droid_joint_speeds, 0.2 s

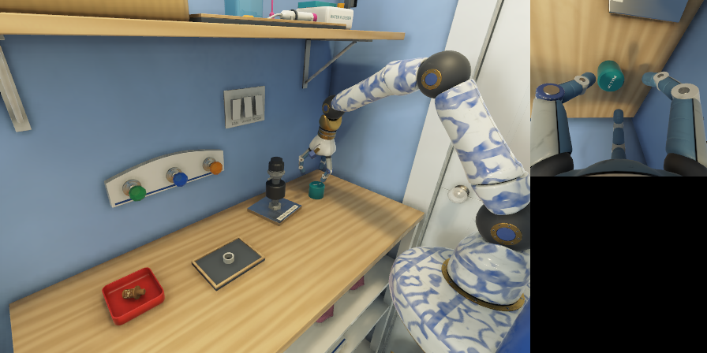R joints -14 30 -13 90 7 49 4, 610 40 113, 21 -1 -98, 97 -8 21, 75, tips 0 -45 147, 40 23 147, -40 23 147. Torso joints 503. Camera -77 687 552, 76 -47 -45, -52 -85 2

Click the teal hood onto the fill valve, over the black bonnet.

[0.30, 0.06, 0.18, 0.30, 0.10, -0.51, -0.66, 0.47, 0.000, 0.000, 0.000, 0.000, 0.000, 0.000, 0.000, 0.000, 0.000, 0.000]
